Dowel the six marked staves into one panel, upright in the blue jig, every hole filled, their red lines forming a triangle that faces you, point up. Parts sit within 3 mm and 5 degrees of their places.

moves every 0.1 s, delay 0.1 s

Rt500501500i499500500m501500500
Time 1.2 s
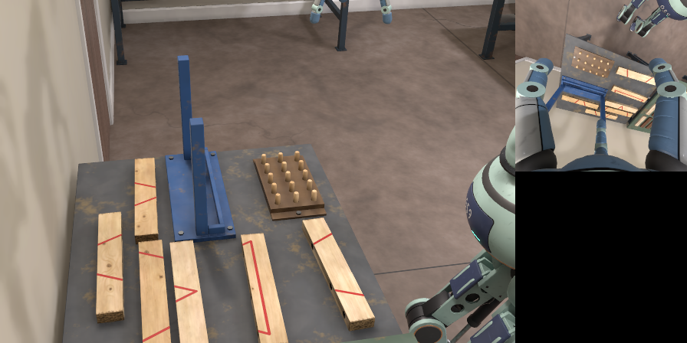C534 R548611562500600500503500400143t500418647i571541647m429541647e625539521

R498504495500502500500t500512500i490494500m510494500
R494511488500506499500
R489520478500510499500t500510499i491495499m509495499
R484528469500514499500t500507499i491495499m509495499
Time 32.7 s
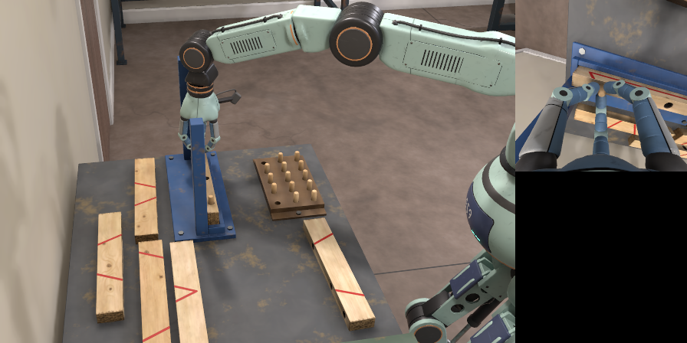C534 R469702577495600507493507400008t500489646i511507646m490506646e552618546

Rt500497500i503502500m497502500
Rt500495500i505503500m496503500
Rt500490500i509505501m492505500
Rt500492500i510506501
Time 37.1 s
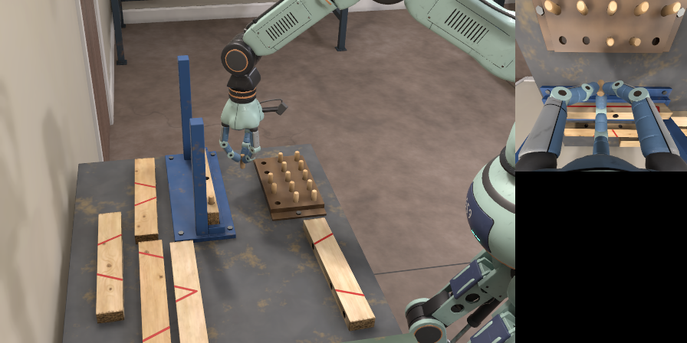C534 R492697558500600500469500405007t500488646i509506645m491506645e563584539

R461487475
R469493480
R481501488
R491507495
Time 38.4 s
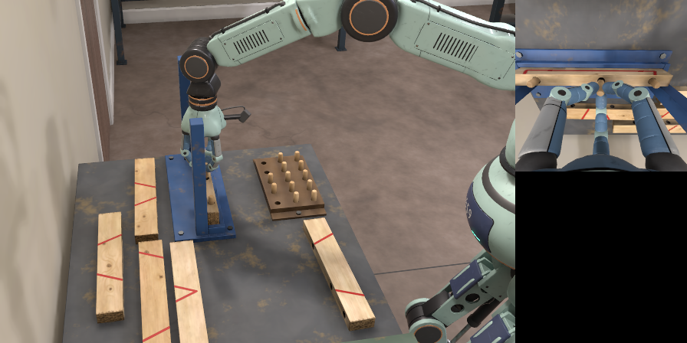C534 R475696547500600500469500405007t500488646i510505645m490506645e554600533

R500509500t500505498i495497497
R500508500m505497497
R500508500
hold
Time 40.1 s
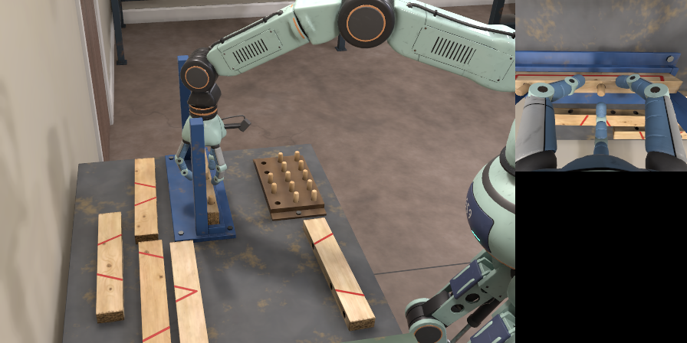C534 R475701547500600500469500405062t500460647i533519647m468519647e553602533

hold
hold
hold
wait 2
R500498500
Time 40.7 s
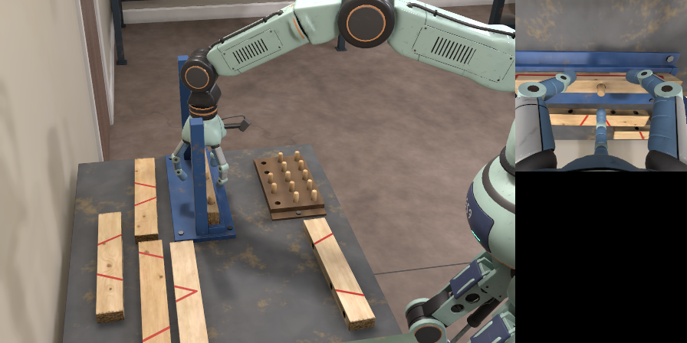C534 R475701547500600500469500405082t500451647i543524646m458525647e553602533

R500495500
R500487499
R500477498500499500500
R498466491500492500500
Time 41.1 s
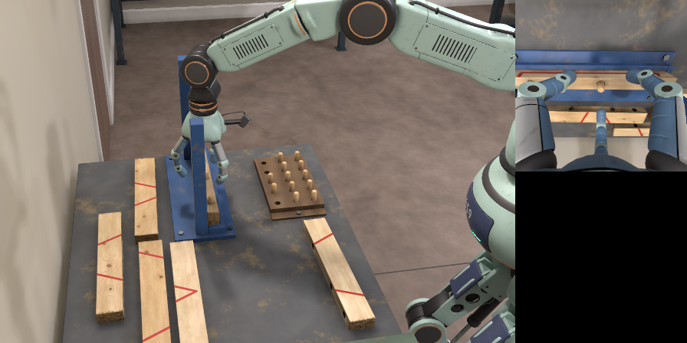C534 R475697547500600500469500405083t500451647i543524646m458525647e553601533

R497461483500485499500
R495458477500480499500
R495458472499476499500
R496461469499474499500
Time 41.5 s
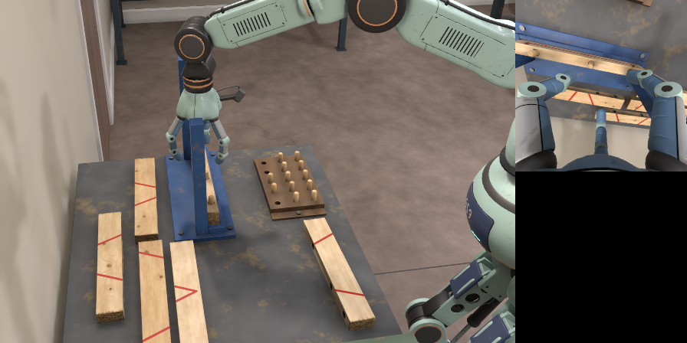C534 R473678538501600500498500400083t500451647i543524646m458525647e556592527

R496464466500473500500
R498471462501472500500
R500478459502471500500
R502487455502471500500
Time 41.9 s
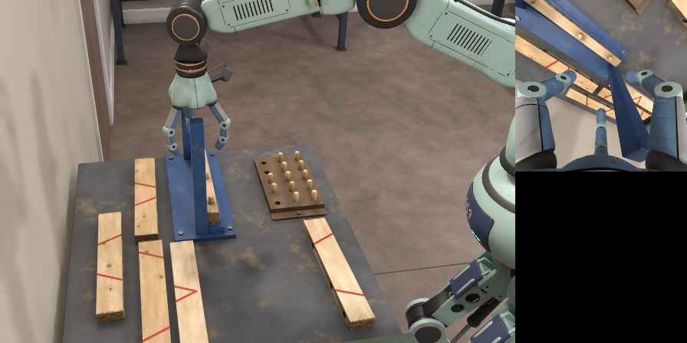C534 R472666524501600501534501406083t500451647i543524646m458525647e557589522

R502493453502471500500
R501500452503473501500
R500506451503474501500
R499512450503475501500
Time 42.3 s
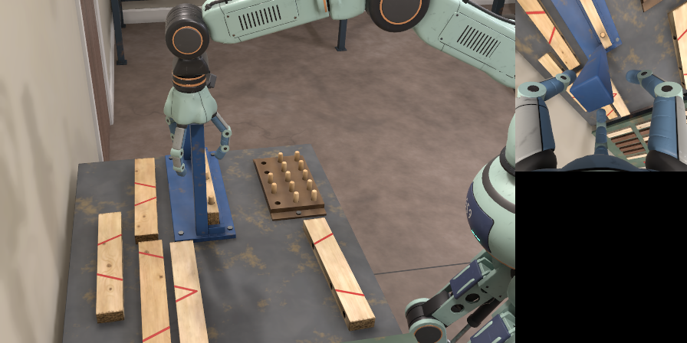C534 R473664503498600505570505429083t500451647i543524646m458525647e559586511

R499518452502476501500
R501524454501475501500
R503530458501475501500
R503536463499476501500
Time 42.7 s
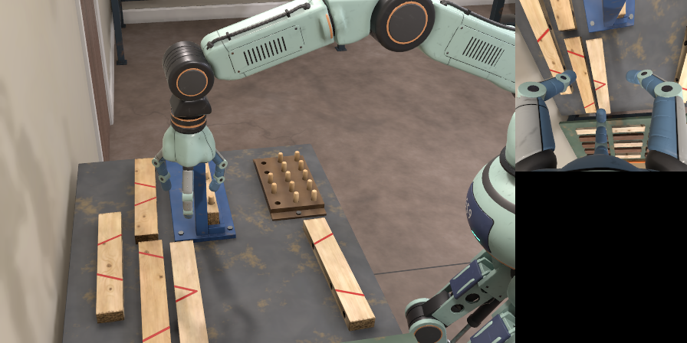C534 R473672483495600507591507460083t500451647i543524646m458525647e559591500

R502540467498476501500
R501542470498477501500
R501543471497477502500
R501539474497479502500
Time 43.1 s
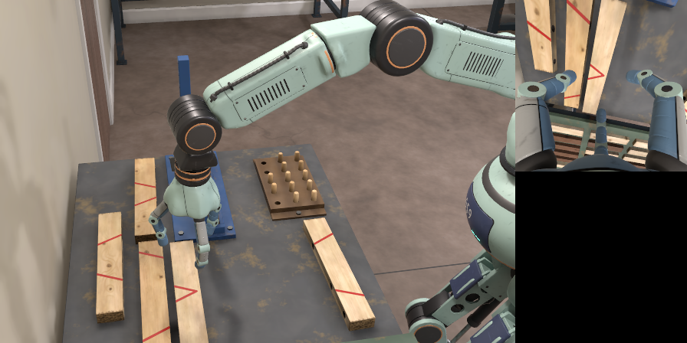C534 R474690468493600503600508494083t500451647i543524646m458525647e557598493

R501533478498482502500
R501524484499487502500
R501515490499492501500
R500507495
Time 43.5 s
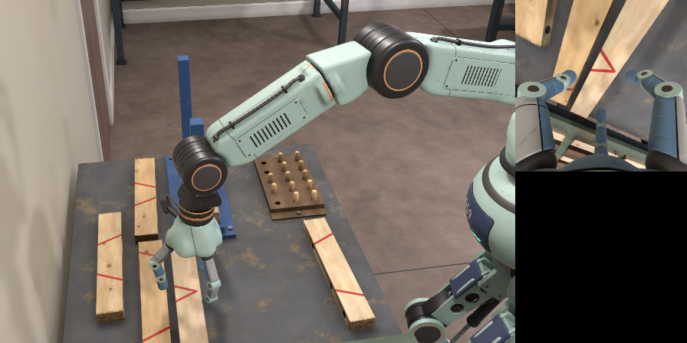C534 R474703460490600499598510518083t500451647i543524646m458525647e556606489

hold
hold
hold
B504498500
B515493500
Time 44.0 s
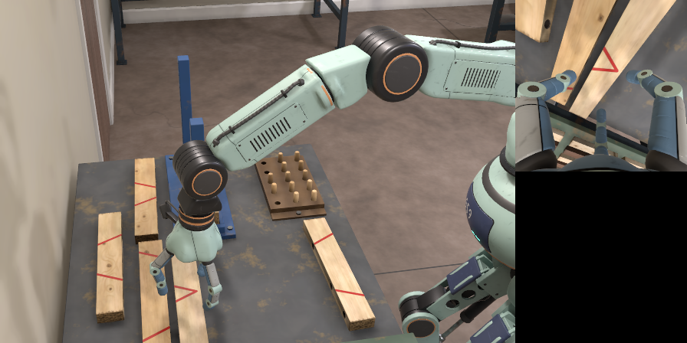C534 R474704459490599498598510520083t500451647i543524646m458525647e556607488

R499501501 B527486500
B534482500
B532484500
R500500500500499500500 B520490500
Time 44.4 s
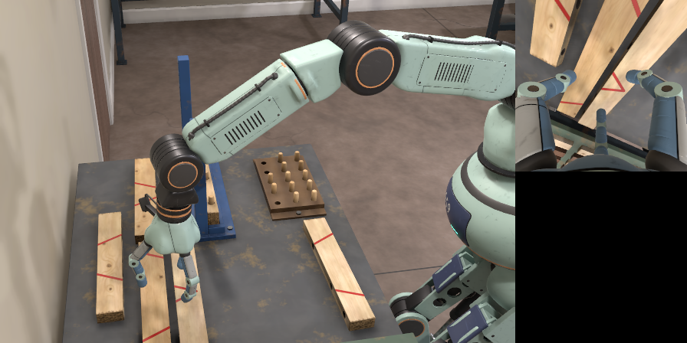C534 R462704465490599498598510519083t500451647i543524646m458525647e546607493

hold
hold
hold
hold
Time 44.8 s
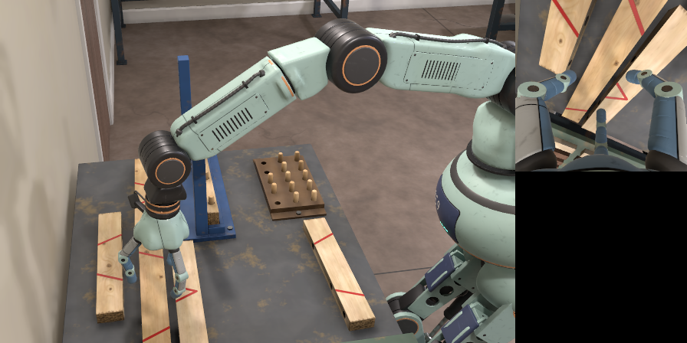C534 R460704466490599498597510520083t500451647i543524646m458525647e540607496

hold
hold
hold
R497507500
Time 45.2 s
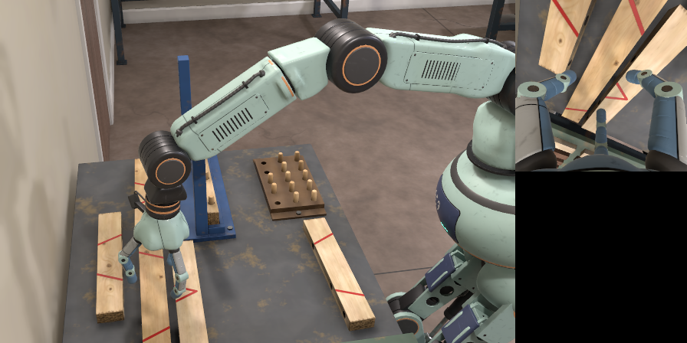C534 R459704466490599498597510520083t500451647i543524646m458525647e541607496

R494515501
R495518501
R497516501500501501500
R496509500
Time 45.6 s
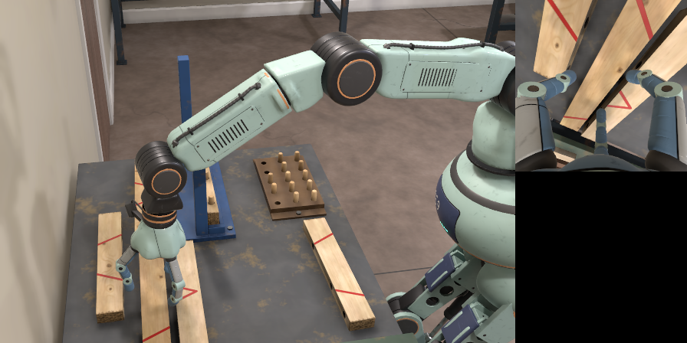C534 R457710466490599498597510520083t500451647i543524646m458525647e539613495

R495504499500500500500
R495502499
R497504499
R500507500
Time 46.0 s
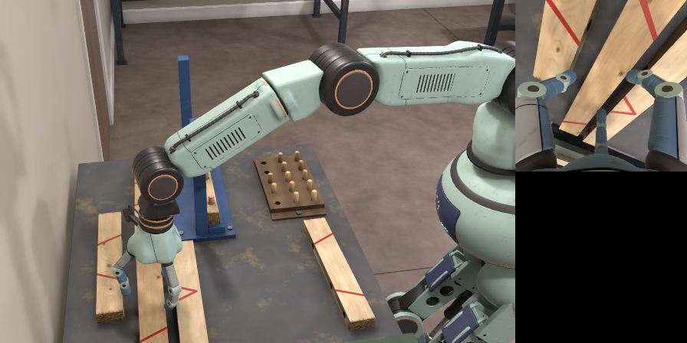C534 R456712466490599498597510520083t500451647i543525646m457525646e539618495

R501508500
R501506500
hold
hold
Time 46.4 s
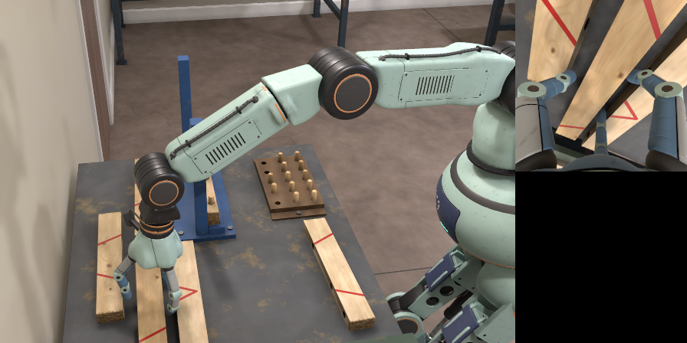C534 R456714466490599498597510520083t500451647i543525646m457525646e538619495

hold
Rt500512500i490494500m510494500
hold
Rt500512500i489494500m510494500
Rt500502499i499500500m500499500
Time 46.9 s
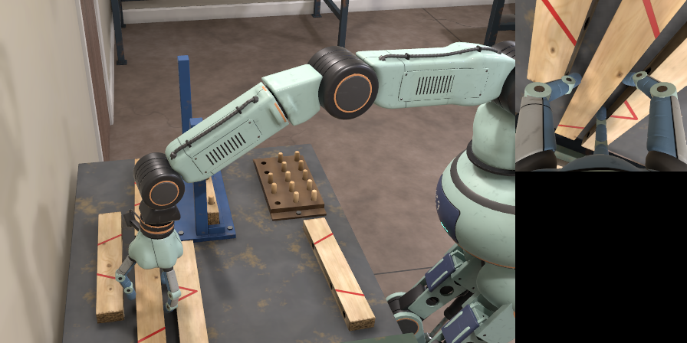C534 R456714466490599498597511520066t500460647i536521647m465521647e538619495

Rt500506498i496497499m503497499
Rt500510497i492493497m508494497
Rt500513496i488490496m511491496
Rt500512497i489492497m511492497
Rt500514497i490491498
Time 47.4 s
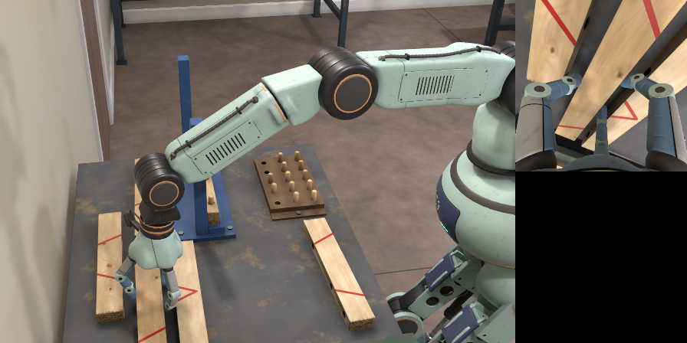C534 R456715466490599498597510520059t500461646i531520645m470519645e538619495

Ri492491498m507492498
R500495500i494491498
R501486500
R505478501499502496500i495490498m505491498
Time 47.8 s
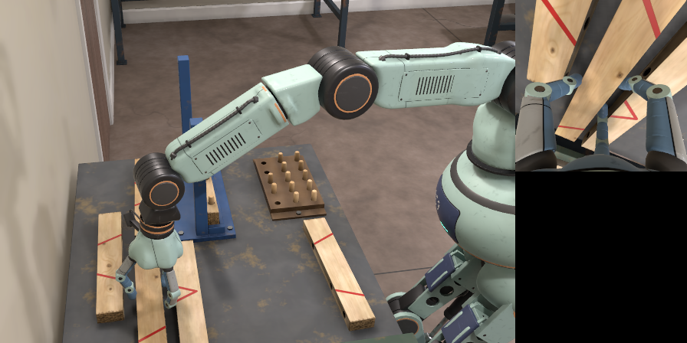C534 R456714466490599498597510520055t500461647i528520645m473519645e539619495

R511475501498505492500
R520476502498508488500i496489498m504491498
R529481503498510485500
R534488504498511483500m503490498
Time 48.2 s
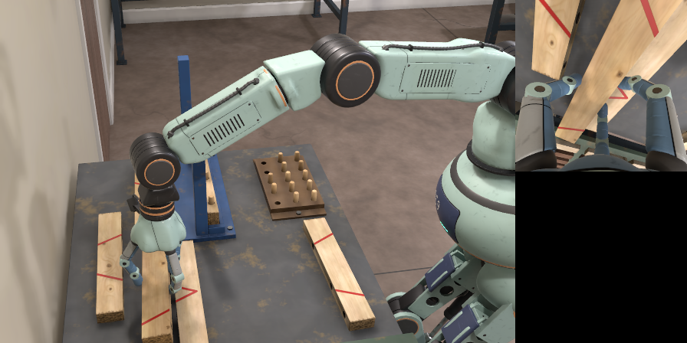C534 R461704466500600497599501513055t500461647i528519646m473519645e539613496

R535493504498511482500
R536497506498511481500
R536501508498511481500i497489497m502491498
R537504510498510480500
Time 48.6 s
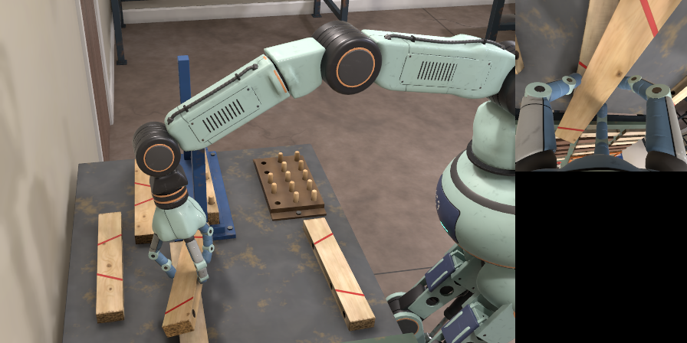C534 R477701468524597492597476497055t500460647i528519646m473518645e539609499

R537506510498510479500
R536507510498509479500i498489498m501491499
R533507509499509480500
R528509508500508483500
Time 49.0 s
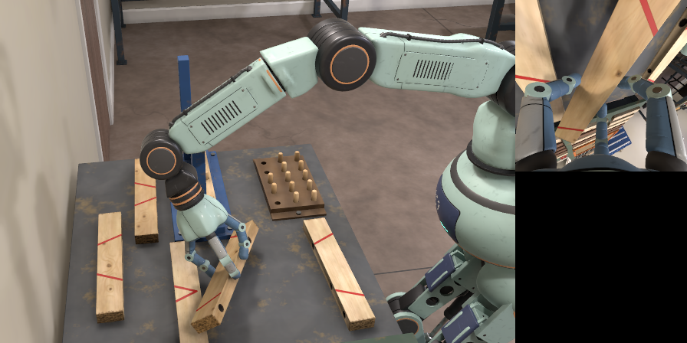C534 R493703472549586484584449484055t500460647i528518645m473517645e538610503

R522512506500506486500
R515514504500503491500
R506514502500501496500
R502511501
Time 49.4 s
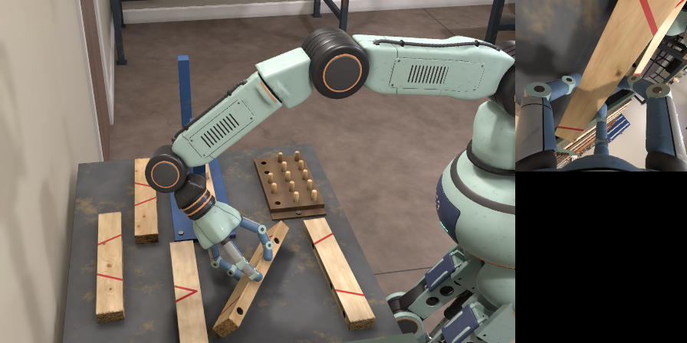C534 R503707475563574479571433477055t500459647i528518645m473517645e536615505

R501505500500500499500
R500501500
hold
hold
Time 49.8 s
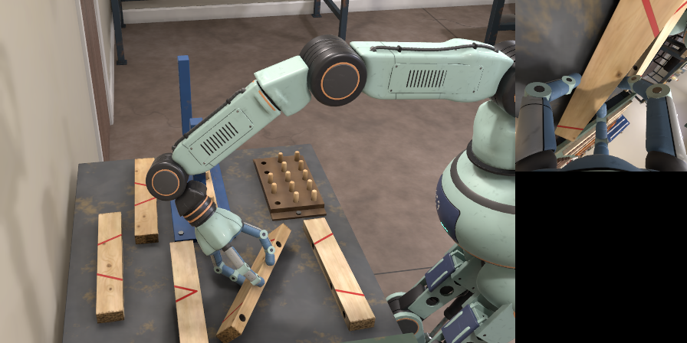C534 R504710475565573479569432477055t500459647i528518645m472517646e535619505

R500501500500500501500t500508498i499496499m501496499
R499502500t500499500i500500501m501500500
R499501500500500501500t500498500i502501500m498501500
R499501501500500501500t500496500i504501500m496501500
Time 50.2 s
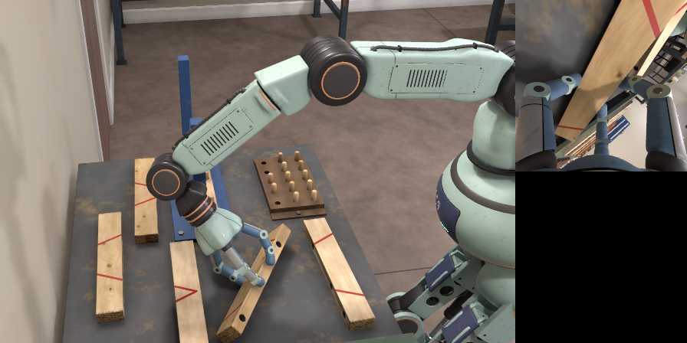C534 R504710475564574479570432477057t500459647i528520645m472519646e536618505

R499501501501500502500t500496500
R498500501501500503500
R498499500501500504500t500496500i502499500m498499500
R497498501502500505500t500496500
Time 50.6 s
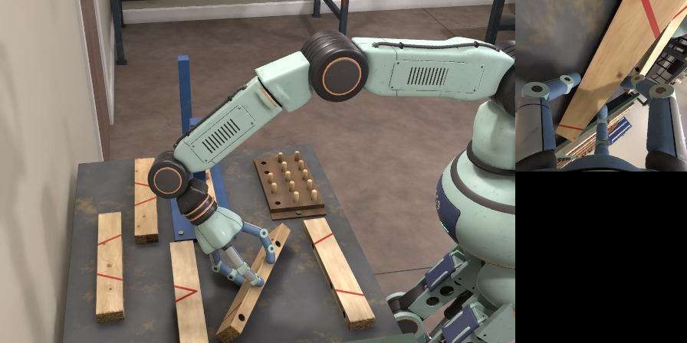C534 R503710475562576480572435476063t500457647i531522645m469520646e536616505

R496497501503500507500m498498500
R496496501503500509500t500502500i501498500
R494495502503500511500
R493495502504500512500i501497500
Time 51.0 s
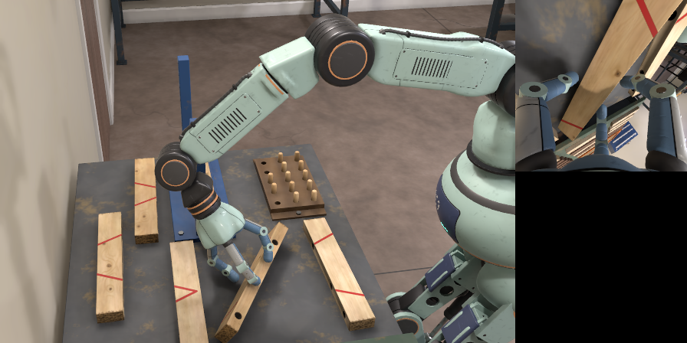C534 R501709476553583483579445474065t500455647i532522645m468519646e538609505

R492495503505500513500m499499500
R492495503505500514500
R492495502504500514500
R494496502504500513500i501497500
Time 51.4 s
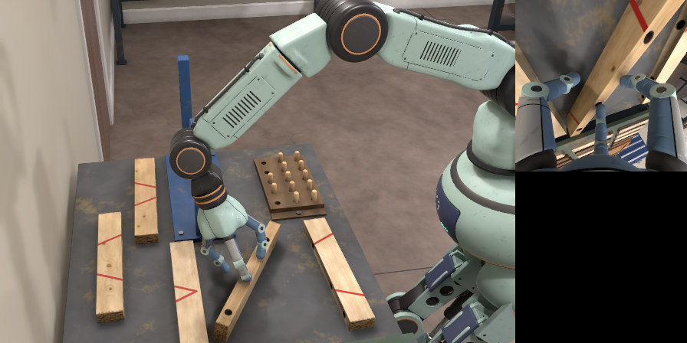C534 R497707477535593488588463471063t500457647i532520645m468518645e541597504

R499493500504500512500
R506491498504500511500i502501501m497503501
R514492495506500517500t500501500i502502501
R519496493508499521500i502502501
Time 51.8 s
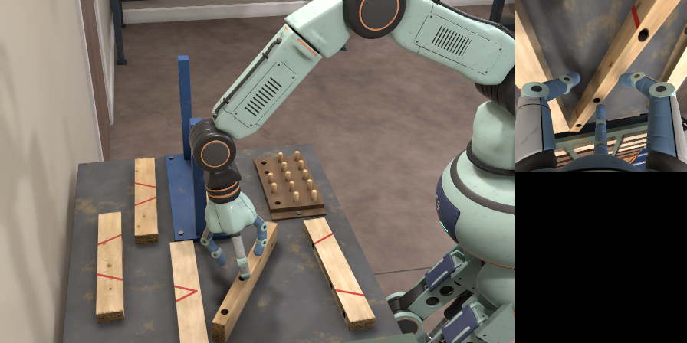C534 R498704477513599496594486468066t500457647i534520646m466520646e550582502

R514505494505499515500m498501500
R505514497
R498516500i501501500
R498513501
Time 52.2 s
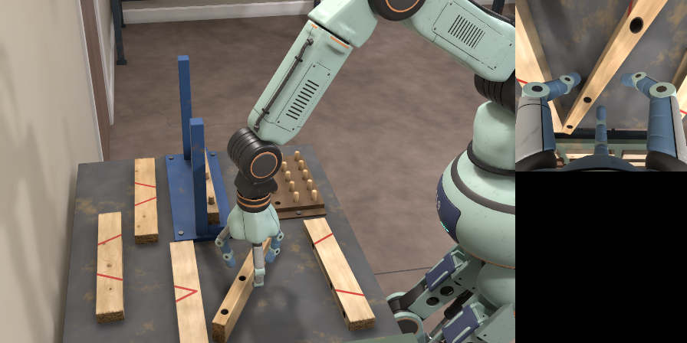C534 R501707475500600500595500469068t500457647i535520646m464521646e554578500

R500507501
hold
hold
Rt500512500i490494500m510494500
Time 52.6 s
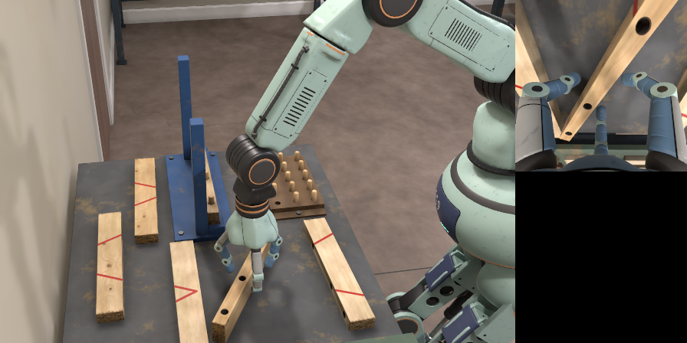C534 R501710476500600500595500469068t500457647i536521646m464521646e552580499

hold
Rt500512500i490494500m510494500
Rt500512500i490494500m510494500
Rt500512500i490494500m510494500
